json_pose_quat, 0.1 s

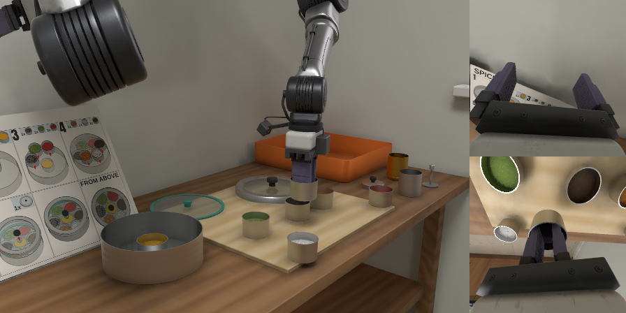R -108 -288 129, 0 0 -100, 20 -98 0, 17. L 281 80 441, 95 15 -27, 18 -97 12, 94. Base. Camera -601 572 429, 60 -76 -25, -79 -62 0
{"right": {"position": [-0.108, -0.288, 0.129], "rotation": [0.000, 0.995, 0.101, -0.002], "gripper": 0.017}, "left": {"position": [0.281, 0.080, 0.441], "rotation": [0.007, -0.790, -0.112, -0.602], "gripper": 0.094}, "base": [0.000, 0.000, 0.000]}

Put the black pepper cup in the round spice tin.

{"right": {"position": [-0.085, -0.239, 0.129], "rotation": [0.000, 0.989, 0.145, -0.002], "gripper": 0.019}, "left": {"position": [0.281, 0.079, 0.441]}}
